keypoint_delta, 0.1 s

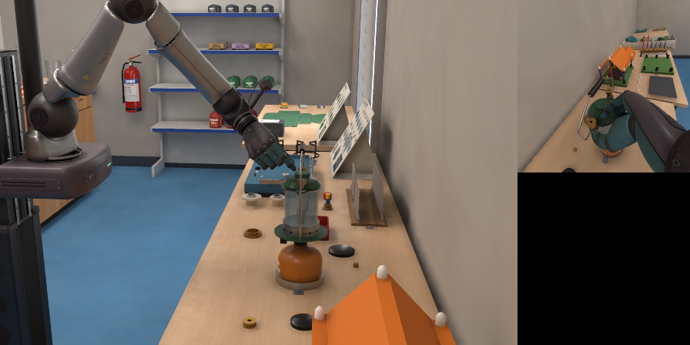R 78 351 1356, 71 71 1, 2 0 -100, 17, tips 15 24 124, 15 69 126, 6 43 75, -10 40 66, -22 39 59. Base. Camera 632, 0 27 96, 100 0 0

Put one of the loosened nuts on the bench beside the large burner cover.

R517508498500500495500500504t500500500i500500500m500500500r500500500l500500500 B500500500
